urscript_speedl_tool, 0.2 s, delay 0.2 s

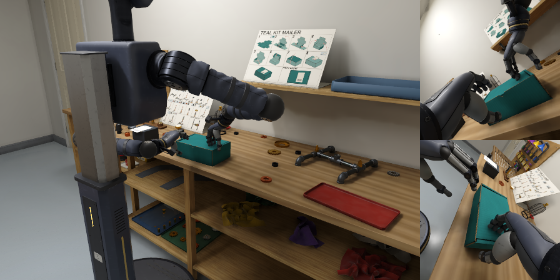R 17 505 1356, 0 100 1, -53 -1 85, 61, tips 15 9 125, 21 85 125, 4 85 125, -13 86 121, -27 88 109. L -134 494 1341, 41 64 65, -34 76 -55, 63, tips 15 -8 125, 21 -86 125, 4 -86 125, -13 -86 122, -28 -89 109. Base. Camera 1381, 0 33 94, 100 1 0

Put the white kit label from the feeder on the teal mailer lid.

speedl(in_tool([-0.012, 0.006, -0.069, 0.00, 0.00, 0.00]), a=5) # right
rq_move(90) # right
set_thumb([0.000, 0.000, 0.000]) # right
set_index([0.000, 0.000, 0.000]) # right
set_middle([0.000, 0.000, 0.000]) # right
set_ring([0.000, 0.000, 0.000]) # right
set_little([0.000, 0.000, 0.000]) # right
speedl(in_tool([0.000, 0.000, 0.000, 0.00, 0.00, 0.00]), a=5) # left
rq_move(88) # left
set_thumb([0.000, 0.000, 0.000]) # left
set_index([0.000, 0.000, 0.000]) # left
set_middle([0.000, 0.000, 0.000]) # left
set_ring([0.000, 0.000, 0.000]) # left
set_little([0.000, 0.000, 0.000]) # left
set_base([0.000, 0.000, 0.00])
